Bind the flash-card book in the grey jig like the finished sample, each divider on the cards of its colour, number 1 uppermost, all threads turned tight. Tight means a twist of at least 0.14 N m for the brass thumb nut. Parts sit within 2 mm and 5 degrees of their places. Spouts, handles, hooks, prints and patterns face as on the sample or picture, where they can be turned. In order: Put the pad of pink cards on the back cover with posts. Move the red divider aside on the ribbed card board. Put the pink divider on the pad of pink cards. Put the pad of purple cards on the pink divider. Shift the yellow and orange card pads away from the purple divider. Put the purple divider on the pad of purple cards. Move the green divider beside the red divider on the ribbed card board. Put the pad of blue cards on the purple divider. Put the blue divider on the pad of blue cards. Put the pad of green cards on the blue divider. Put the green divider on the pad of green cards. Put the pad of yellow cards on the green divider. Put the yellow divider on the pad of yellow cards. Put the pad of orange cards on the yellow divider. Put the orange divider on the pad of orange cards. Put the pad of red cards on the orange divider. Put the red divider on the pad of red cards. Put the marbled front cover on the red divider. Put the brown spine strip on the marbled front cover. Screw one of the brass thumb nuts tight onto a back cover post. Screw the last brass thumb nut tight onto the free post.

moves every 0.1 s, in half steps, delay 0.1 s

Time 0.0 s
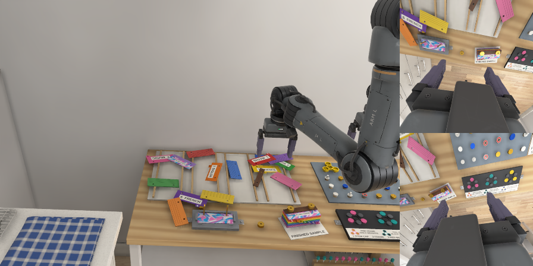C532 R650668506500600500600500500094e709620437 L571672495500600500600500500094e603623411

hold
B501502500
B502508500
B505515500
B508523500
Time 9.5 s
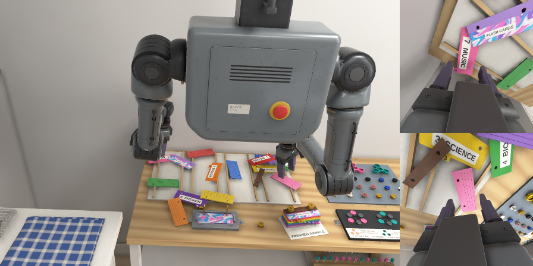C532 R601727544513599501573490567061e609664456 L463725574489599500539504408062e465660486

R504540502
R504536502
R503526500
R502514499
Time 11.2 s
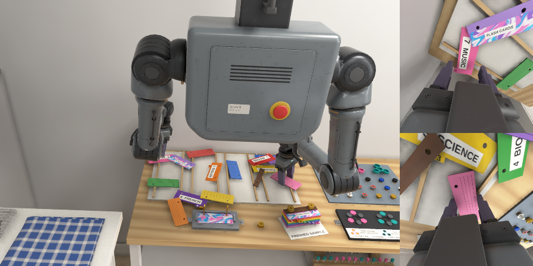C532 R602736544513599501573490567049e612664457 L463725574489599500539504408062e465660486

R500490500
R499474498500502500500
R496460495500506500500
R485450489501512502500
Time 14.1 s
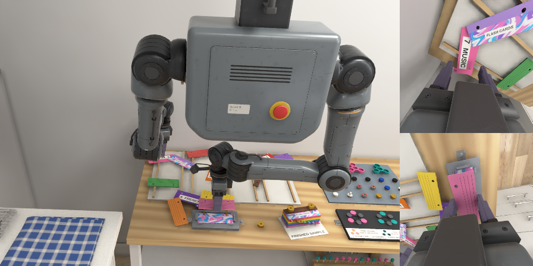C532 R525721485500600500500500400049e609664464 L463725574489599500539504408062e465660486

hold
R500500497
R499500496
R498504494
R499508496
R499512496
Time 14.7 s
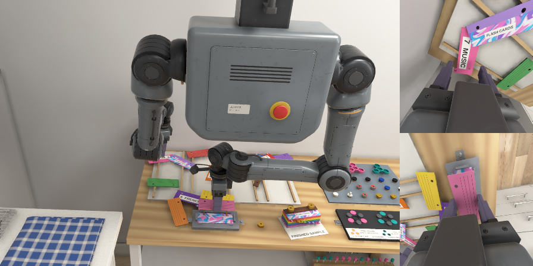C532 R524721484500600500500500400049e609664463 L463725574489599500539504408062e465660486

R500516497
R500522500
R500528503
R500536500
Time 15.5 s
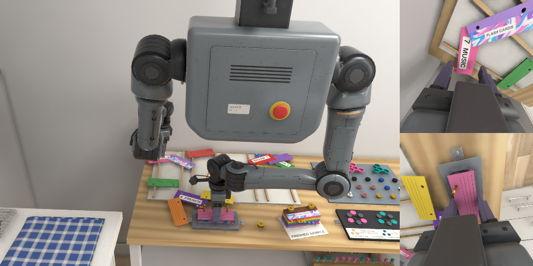C532 R525732484500600500500500400049e606665455 L463725574489599500539504408062e465660486

R500502500
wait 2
R500500500
hold
R500500500500500500513
L506500500500506500500
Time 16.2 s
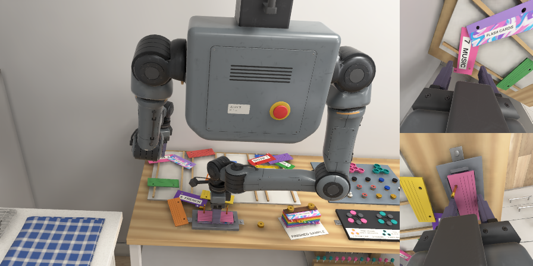C532 R525734484500600500500500400049e605665454 L463725574489599500539504408062e465660486

L514500498499518498500
L531502499498540494500
R500500500 L547502499495560491500
L557502498496572490500
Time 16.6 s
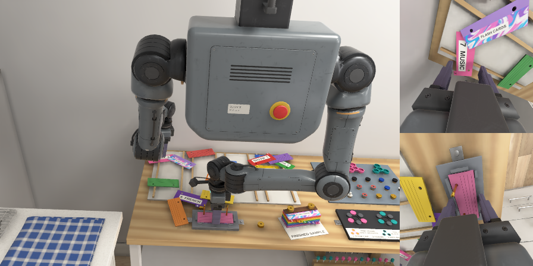C532 R524734484500600500500500400062e605665454 L467725574491600500524502403062e466660486

R500496500 L561502497498578489500
R500488500 L560502495498578489500
R501476502 L557500498499574490500
R504460507500498500500 L543498500501556492500
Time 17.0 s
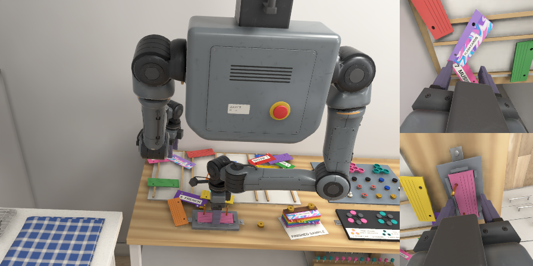C532 R525732484500600500500500400062e606665456 L481726573500600501460501408062e471660489

R509452516 L528500499500536494500
R518456529500496500500 L513500499500516497500
R527466546500494500500 L503500500500504500500
R537480566500490500500 L500500500
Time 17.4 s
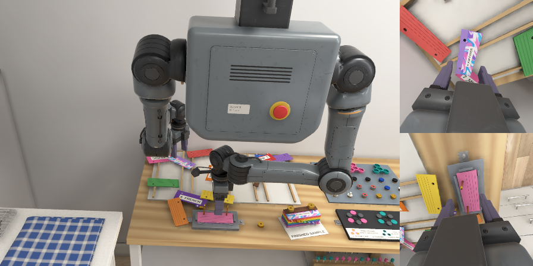C532 R527723487500600501502501400062e610664461 L486726573504600501440503420062e472659490

R547492581499488498500
R556500594499486498500
R560504604500484500500
R564506609502484499500
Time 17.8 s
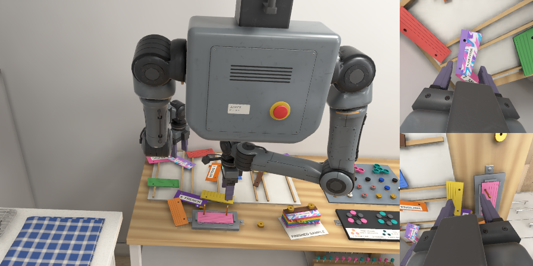C532 R538721508500600500512500401062e610664457 L486726573503600501440502420062e472659490

R564506609502486499500
R564506612502486499500
R564508612502484499500
R564508612502484499500
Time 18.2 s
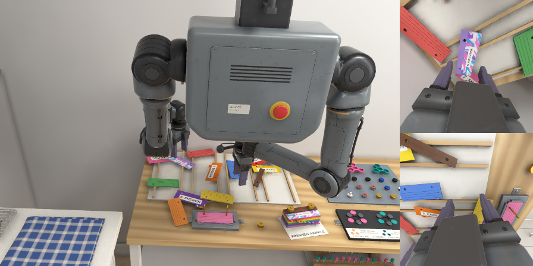C532 R551722529501600500522500402062e604665458 L486726573503600501440502420062e472659490

R565506610502484499500
R565504610502484499500
R563502607500484500500
R557500601500486500500
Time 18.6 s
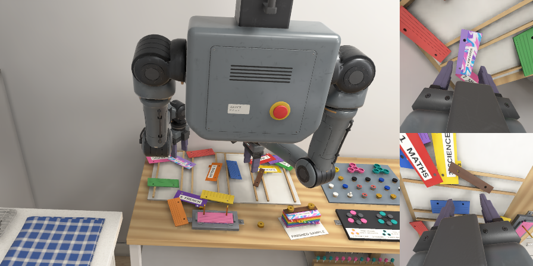C532 R565724553501600500534500406062e596665469 L486726573503600501440502420062e472659490

R552500593502488499500
R545500575502490499500
R533498556502492499500
R522498537
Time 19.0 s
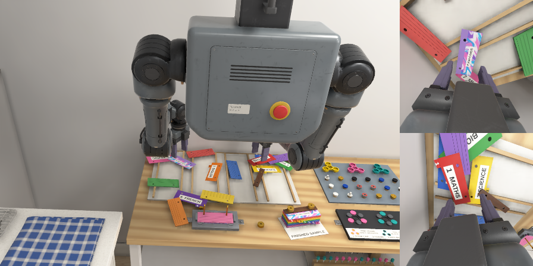C532 R577724573501600500543499410062e593661485 L486726573503600501440502420062e472659490

R513500521500498500500
R505500509500498500500
R501500504
hold
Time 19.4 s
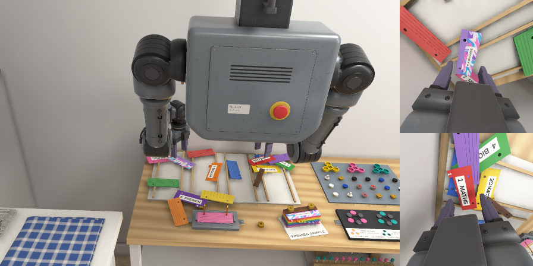C532 R580724579501600500545499411062e593659490 L486726573503600501440502420062e472659490

hold
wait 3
R502504499
R503510500501500502500
R503524500
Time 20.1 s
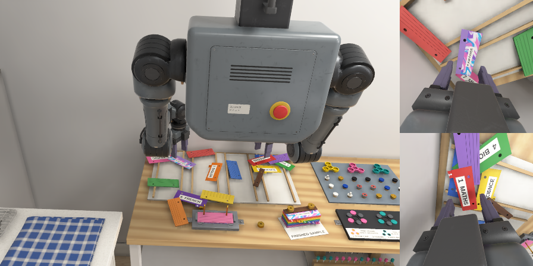C532 R581725579502600500545500411062e593659490 L486726573503600501440502420062e472659490

R501536502501500502500
R501538502
R500536500
R500524500
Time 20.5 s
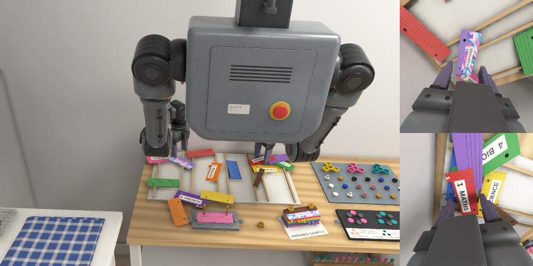C532 R581732579501600501545501411062e592659490 L486726573503600501440502420062e472659490

R500512500
hold
hold
R500500500502500499484
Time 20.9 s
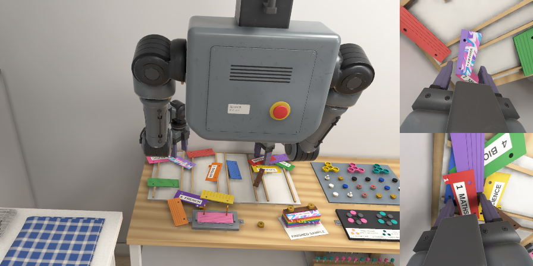C532 R581735579501600501545501411062e591659491 L486726573503600500440502420062e472659490

hold
hold
hold
hold
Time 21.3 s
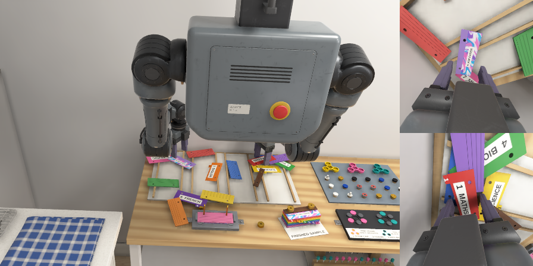C532 R581735579501600502545501411053e592659491 L486726573503600500440502420062e472659490

hold
R500500500498500501495
hold
hold
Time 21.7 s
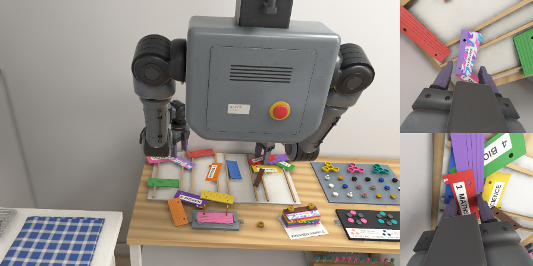C532 R581735579501600501545501411049e591659491 L486726573503600500440502420062e472659490

hold
R499496498500498500504 L496500501500494500500
R499490498 L489500502500482503500
R500476500 L477502504500460506500
R500460500 L466502506499440508500
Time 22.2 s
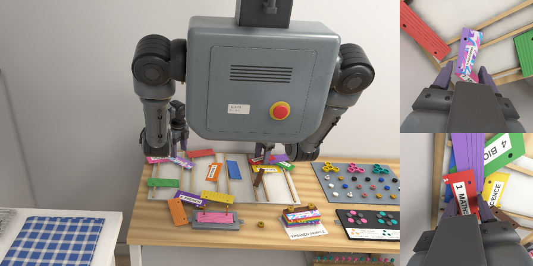C532 R581733579501600501546501411049e592659491 L485726573502600501445502416062e472659490

R500446500 L457502509502426511500
R502442499 L454502508503422513500
R505450485 L454502508505422512500
R513462467 L457500509505426512500
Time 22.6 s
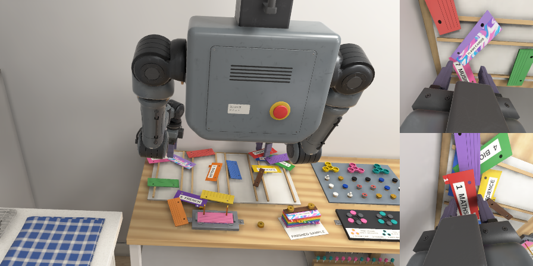C532 R581721579501600502546501411049e594660488 L475726575493600501502501400062e467660488

R522480440 L467500505505444509500
R529494421 L479500503505464506500
R533508410 L489500499503482503500
R533522407497502500500
